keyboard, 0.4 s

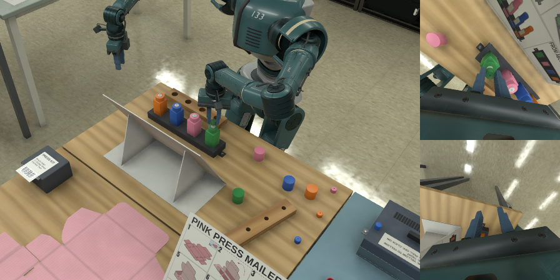R -314 1038 1477, 1 100 -1, 19 1 98, 33. L 56 1057 1180, 0 100 -1, -99 0 12, 20. Base. Camera 2050, 3 70 71, 100 -4 0

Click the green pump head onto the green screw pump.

L> a1 f12 x20
